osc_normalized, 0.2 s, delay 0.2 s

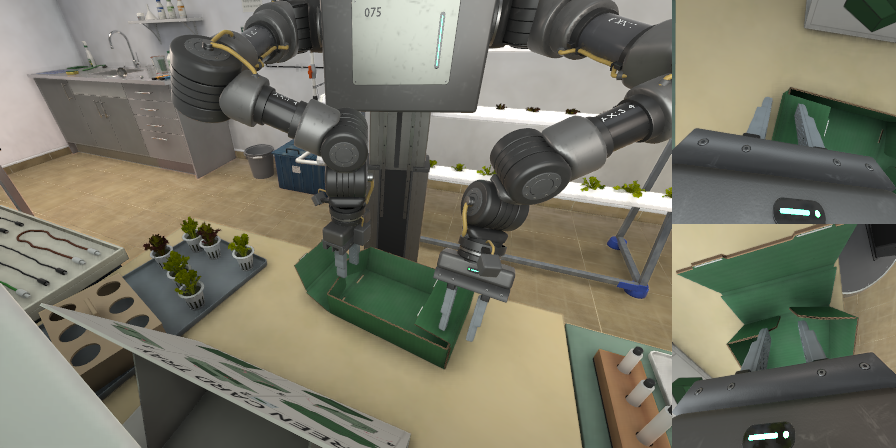R 408 -76 75, 0 -1 -100, -93 36 -1, 39. L 547 135 86, 42 -15 -90, -33 -94 0, 33. Base. Camera 926 27 533, -81 -20 -55, -21 98 -4

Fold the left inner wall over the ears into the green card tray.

[-0.007, -0.026, 0.008, 0.002, 0.010, -0.001, -0.72, 0.000, 0.000, 0.000, 0.000, 0.000, 0.000, 0.39, 0.000, 0.000, 0.000]
